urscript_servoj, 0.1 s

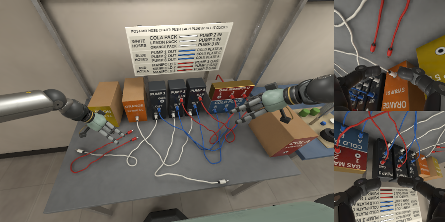R joints 126 100 -114 123 -62 8 -7, 490 -389 328, 54 38 -75, -58 82 0, 25, tips 0 -22 129, 23 102 129, 0 21 131, -23 102 129. L joints 98 50 -123 96 -40 9 -4, 585 232 130, 18 -35 -92, 79 61 -8, 25, tips 0 22 129, 23 -103 129, 0 -21 130, -23 -102 129. Torso joints 813. Base. Camera 133 -11 738, 66 -9 -75, -13 -99 0
servoj([2.2065, 1.7448, -1.9930, 2.1476, -1.0811, 0.1445, -0.1301]) # right
rq_move(205) # right
set_thumb([0.000, -0.022, 0.129]) # right
set_index([0.023, 0.102, 0.129]) # right
set_middle([0.000, 0.021, 0.131]) # right
set_ring([-0.023, 0.102, 0.129]) # right
servoj([1.7086, 0.8727, -2.1480, 1.6770, -0.6961, 0.1535, -0.0720]) # left
rq_move(204) # left
set_thumb([0.000, 0.022, 0.129]) # left
set_index([0.023, -0.103, 0.129]) # left
set_middle([0.000, -0.021, 0.130]) # left
set_ring([-0.023, -0.102, 0.129]) # left
set_torso([0.813])
set_base([0.000, 0.000, 0.0000])

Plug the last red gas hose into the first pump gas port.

servoj([2.2069, 1.7460, -1.9924, 2.1485, -1.0819, 0.1453, -0.1303]) # right
set_ring([-0.023, 0.102, 0.130]) # right
servoj([1.6215, 0.7128, -2.1458, 1.5221, -0.6921, 0.1859, -0.0894]) # left
set_base([0.000, 0.000, 0.0002])
